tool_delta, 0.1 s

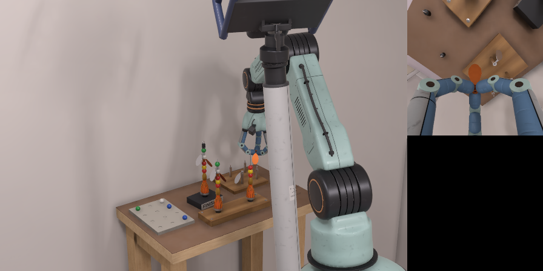R 149 824 1943, 0 100 1, -73 0 68, 4, tips 0 -10 132, 9 5 132, -9 5 132. Base. Camera 937, -1 36 93, 100 2 0

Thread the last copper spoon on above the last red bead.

R507495492501501482496t500502499i497499498m503499498
